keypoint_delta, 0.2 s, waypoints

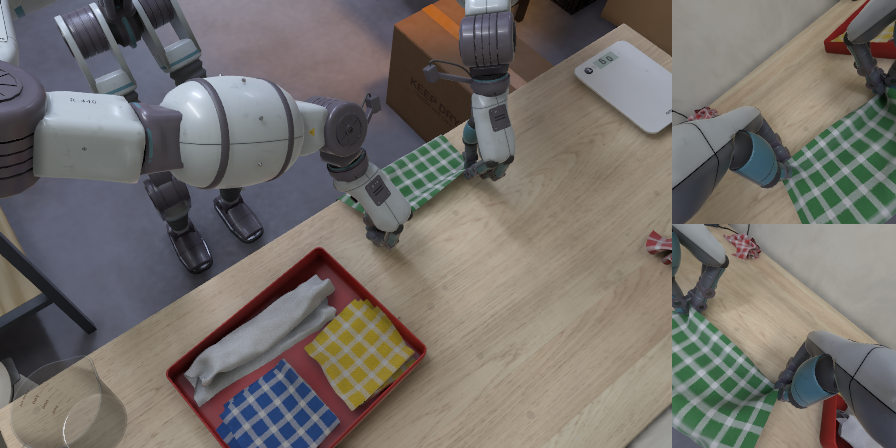R 71 908 519, -8 99 12, 71 14 -69, 0, tips 19 52 153, 30 63 155, 7 62 153. L 259 908 648, -8 99 11, -43 -13 89, 0, tips 20 -49 153, 30 -63 155, 5 -60 153. Base. Camera 1790, 0 87 50, 100 0 0

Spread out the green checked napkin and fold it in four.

R521502470502500499501500499t507535484i499476489m500492496 L521502470502500499502500499t506465484i498525488m501509495 B500500500
